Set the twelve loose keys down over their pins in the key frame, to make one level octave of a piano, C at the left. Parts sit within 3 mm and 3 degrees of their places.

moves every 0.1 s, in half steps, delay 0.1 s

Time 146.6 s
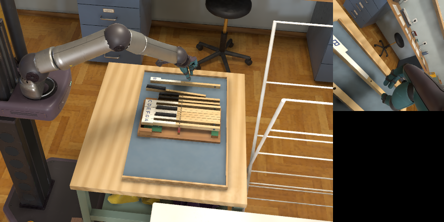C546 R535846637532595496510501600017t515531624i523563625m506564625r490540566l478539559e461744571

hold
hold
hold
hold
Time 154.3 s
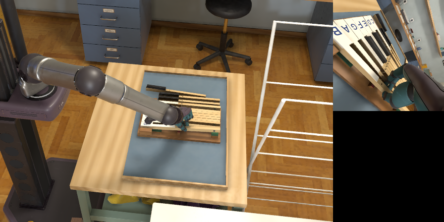C546 R527848557539592500510496599007t515535624i523558625m506558625r490543556l478542551e442744512

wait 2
Rt501512496i499494498m500494497
Rt500504499i500498499m500498499
Rt500499500i500501500m500501500
Rt500497500i500503500m500503500
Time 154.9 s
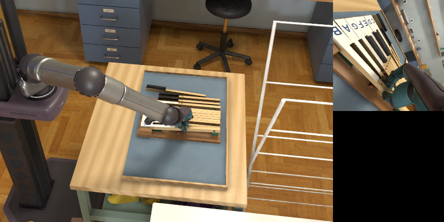C546 R527848557539592500510496599008t515535624i524559625m507558625r490543556l478542551e442744512

Rt500497500i500503500m500503500
hold
Ri500502500m500502500r500498502l500499502
Rt500499500r500498504l500499504
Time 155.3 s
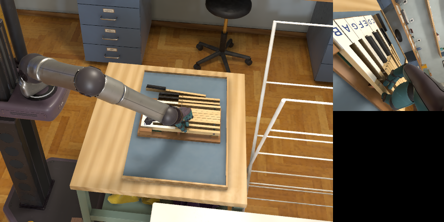C546 R527848557539592500510496599014t515532624i524561625m507562625r490543556l478542551e442744512

R499496501
R499484501r500500503l501499502
R498468504
R495450518r500500502l500500502
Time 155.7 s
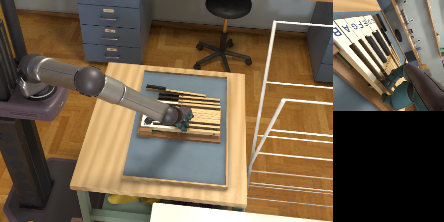C546 R527847557539592500510496599016t515531624i523562625m507563625r490541560l478540554e442742513

R493444539500500503500r500500502l500500503
R488456573500500506500r500500503
R484478604498500510500
R481494624498500510500r500500502l501500502
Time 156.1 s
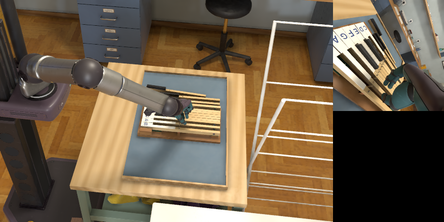C546 R526839565537593499510497599016t515531624i523562625m507563625r490541563l478540557e442735519

R480500629498500510500r500500502
R479502628498500510500
R479500628498500510500l500499501
R479502628500500511500r500499501
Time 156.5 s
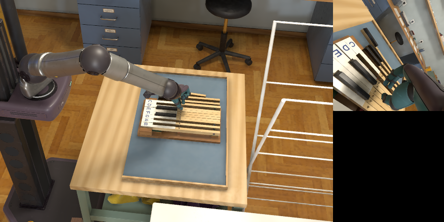C546 R523839587531595498510499599016t515531624i523562625m507563625r490541565l479540559e448732532

R480504627500500511500e531490596
R482520614500498508500
R485536596498498507500
R487546563
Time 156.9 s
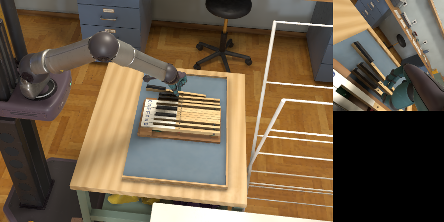C546 R519842608525597498509500600016t515531624i523563625m507563625r490540566l478539560e454732547

R491542538
R494528514
hold
hold
